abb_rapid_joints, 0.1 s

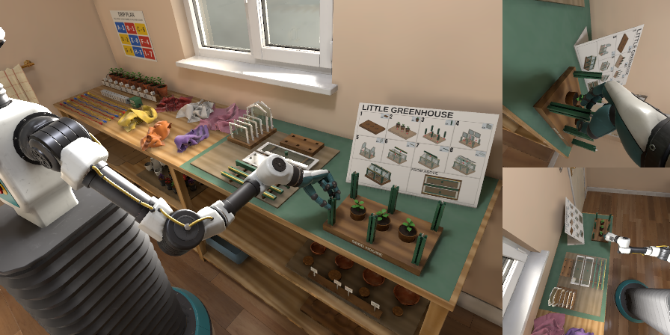R joints 6 46 81 -2 -51 3, 448 -664 881, -8 -72 -69, 99 -12 1, 30, tips 15 23 124, 24 69 125, 7 69 126, -10 41 59, -22 40 53. Torso joints 354. Base. Camera -261 -901 1555, 66 48 -58, 51 -85 -13
MoveAbsJ [5.7,46.2,80.6,-2.2,-51.0,3.0], vmax, fine, tool0;
g_MoveTo 30.5;
Set_thumb [14.5,23.4,124.4];
Set_index [24.1,68.6,125.5];
Set_middle [6.5,69.2,126.0];
Set_ring [-9.9,41.4,58.5];
Set_little [-22.0,40.3,52.9];
Set_torso [353.5];
Set_base [0.0,0.0,0.0];

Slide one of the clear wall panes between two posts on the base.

MoveAbsJ [5.6,46.5,81.1,-1.9,-51.4,3.0], vmax, fine, tool0;
g_MoveTo 30.1;
Set_thumb [14.6,24.6,124.3];
Set_index [24.1,69.4,125.5];
Set_middle [6.6,69.4,125.0];
Set_ring [-9.9,40.9,63.6];
Set_little [-21.0,39.3,57.7];
Set_base [-0.1,0.0,0.0];
